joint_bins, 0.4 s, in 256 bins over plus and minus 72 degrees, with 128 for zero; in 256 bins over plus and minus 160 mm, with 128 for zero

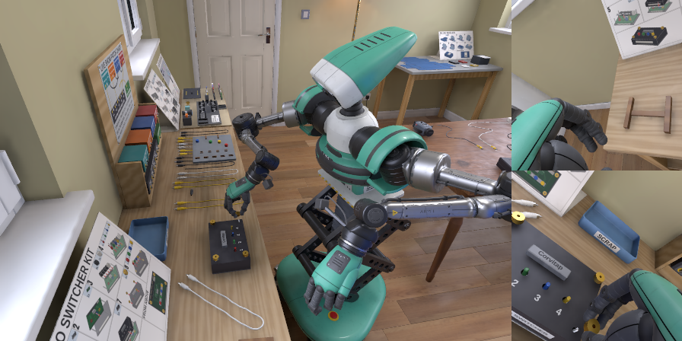R joints 78 34 -81 124 34 -100 93, 454 -38 87, 0 1 -100, 98 -20 0, 8, tips 16 35 124, 24 58 126, 6 58 125, -10 43 56, -22 42 51. L joints 68 112 -54 131 72 -61 54, 420 431 201, 1 0 -100, -92 -39 -1, 25, tips 15 -27 124, 24 -67 125, 6 -67 125, -10 -40 66, -22 -39 59. Torso joints 189. Base. Camera 713 768 805, -31 -78 -54, -93 37 1

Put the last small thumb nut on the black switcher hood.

126 126 125 126 124 130 129 0 128 128 128 128 128 128 128 128 128 128 128 128 128 128 128 128 128 128 128 128 128 128 67 128 128 128 128 128 128 128 128 128 128 128 128 128 128 128 128 128 128 128
